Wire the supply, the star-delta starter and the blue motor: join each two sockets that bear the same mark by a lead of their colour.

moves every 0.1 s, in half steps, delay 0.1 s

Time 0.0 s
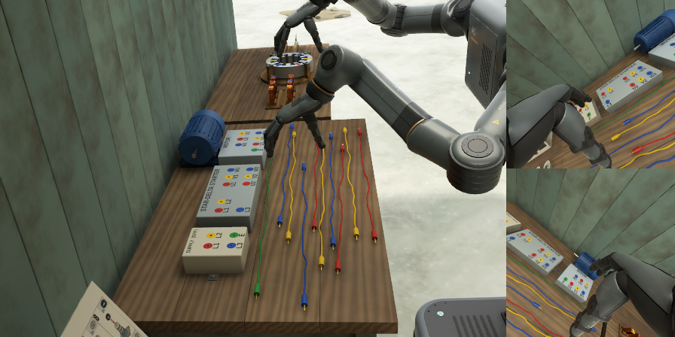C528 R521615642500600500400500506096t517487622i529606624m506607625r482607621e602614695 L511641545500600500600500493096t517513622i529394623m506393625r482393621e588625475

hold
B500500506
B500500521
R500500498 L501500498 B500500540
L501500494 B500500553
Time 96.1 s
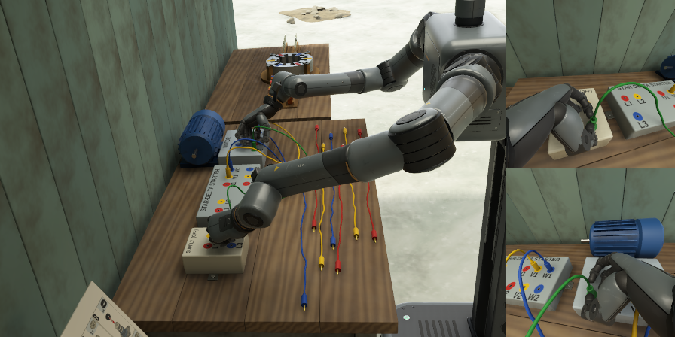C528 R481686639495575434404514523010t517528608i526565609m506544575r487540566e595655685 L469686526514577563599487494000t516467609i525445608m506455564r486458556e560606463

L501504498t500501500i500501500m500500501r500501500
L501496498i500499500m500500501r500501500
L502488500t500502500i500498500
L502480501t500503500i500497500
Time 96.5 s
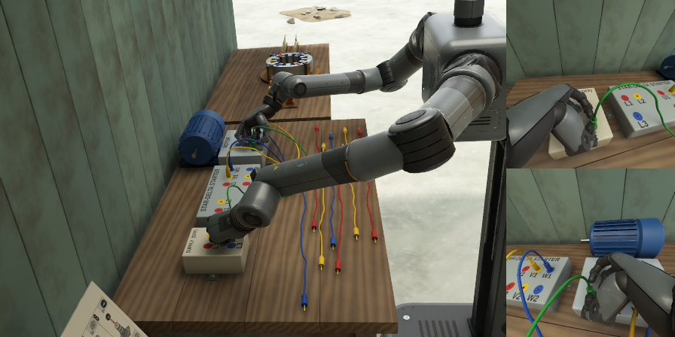C528 R481686639495575434404514523010t517528608i526565609m506544575r487540566e595656685 L469685526515577563599486493001t515467609i525444608m506455565r487458556e560606463

L503478503t500504500i500496500
L503484503t500502499m500501502r500501502
L500494500t501500499m500500506r500501505
Li500499500m500501507r500500507
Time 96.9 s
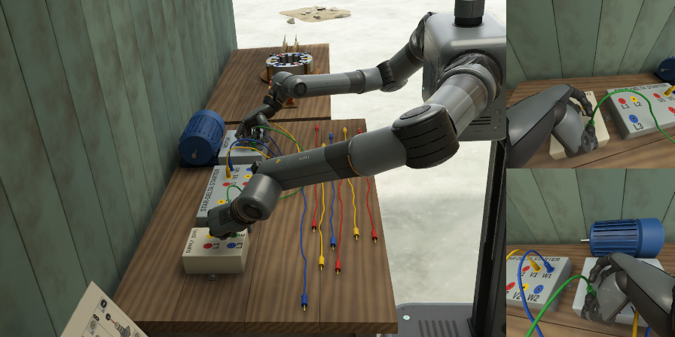C528 R481686639496575434404514523010t517528608i526565609m506544575r487540566e595655685 L469681526515577562599486493006t515471608i525440608m506456566r487459557e562604462

Lt501499500m500500506r500501506
Lt501499500m500500505r500501505
R500500502 L500500502t501499500
Lr500500502
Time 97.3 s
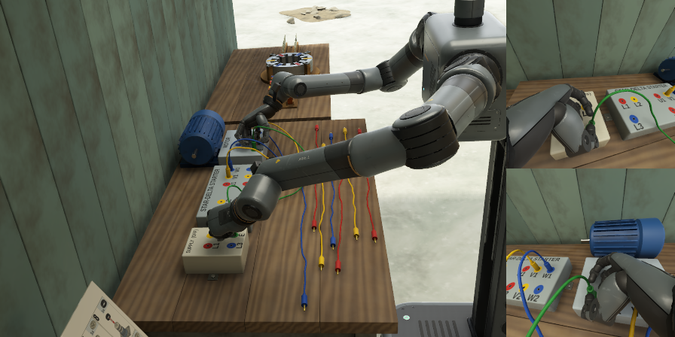C528 R481686639496575434404514523010t517528608i526565609m506544575r487540566e595655685 L469681526515577563599486493005t517469608i525439608m506456574r487460565e562604462

Li500499501
Lr500500501
hold
hold
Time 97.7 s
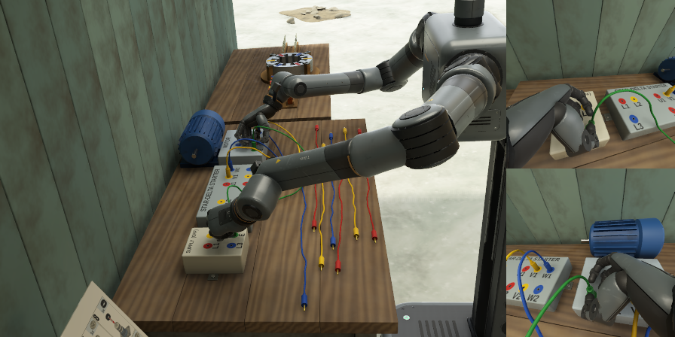C528 R481686639496575434404514523010t517528608i526565609m506544575r487540566e595655685 L469682526515577563599486493005t517469608i525439609m506456575r487460566e562604462

hold
hold
R500498500t500499500 L500498500
R500488502t500496500i501503499 L498490499t500503500i500496500
R501474506 L497476497
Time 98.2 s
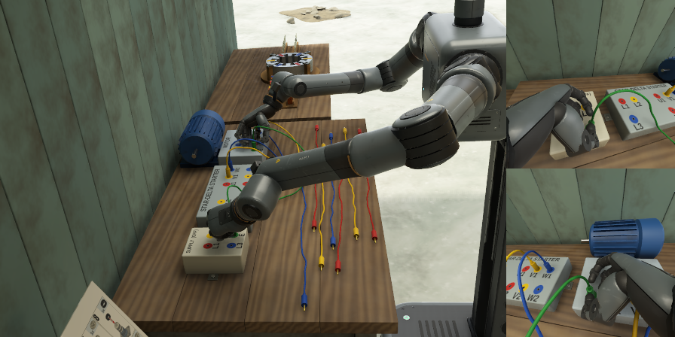C528 R481685639496575434404514523011t517527607i526565609m506544575r487540566e595655685 L469681526515577563599486493005t517469608i525439609m506456575r487460567e562604462

R501448512502500500500i500503500 L497456488498500500500t500503500
R503428520508500500500t500499500 L499438480494500501500
R510416518524500498500 L505432476482498502500
R522418513543500498500 L511432475468498505500
